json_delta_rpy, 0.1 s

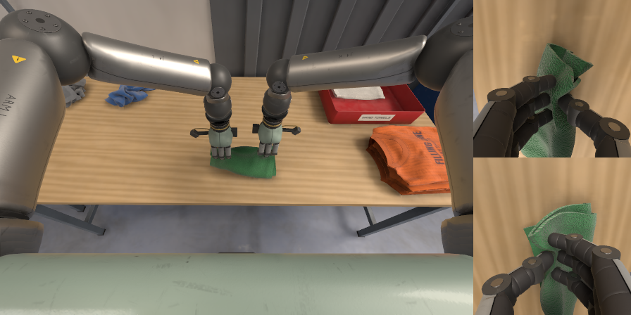R 538 -108 903, 0 1 -100, -100 1 0, 2, tips 0 -7 143, 23 5 144, 0 13 147, -23 5 145. L 525 51 900, -1 0 -100, 100 -1 -1, 8, tips 0 16 145, 23 -5 146, 0 -9 146, -23 -4 146. Base. Head 0 57. Camera 126 0 1493, 54 0 -84, 0 -100 0

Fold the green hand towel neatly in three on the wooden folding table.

{"right": {"grip": 0.00}, "left": {"grip": 0.00}}
